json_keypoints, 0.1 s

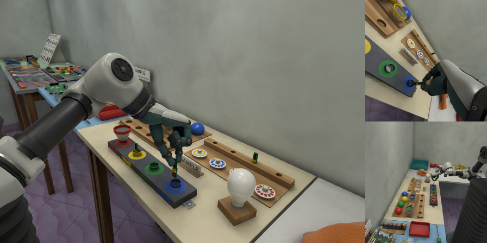R 366 -406 100, -5 -34 -94, 97 -25 3, 0, tips 15 37 125, 16 56 126, 6 44 70, -10 41 63, -21 40 57. Base. Camera 24 -666 372, 75 53 -39, 59 -80 4
{"arm": {"points": [372.3, -364.7, 212.2, 356.0, -403.2, 99.3, 375.4, -408.2, 100.0], "thumb": [14.9, 37.3, 125.0], "index": [16.2, 56.5, 126.2], "middle": [6.2, 43.6, 69.9], "ring": [-9.7, 41.0, 62.6], "little": [-21.0, 40.2, 56.5]}, "base": [0.0, 0.0, 0.000]}

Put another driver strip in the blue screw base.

{"arm": {"points": [372.3, -364.0, 207.9, 355.7, -402.3, 95.0, 375.0, -407.3, 95.6], "thumb": [15.8, 42.3, 123.7], "index": [16.9, 51.4, 124.8], "middle": [6.1, 43.5, 70.4], "ring": [-9.8, 41.2, 62.6], "little": [-21.0, 39.4, 56.9]}, "base": [0.0, -0.2, 0.000]}
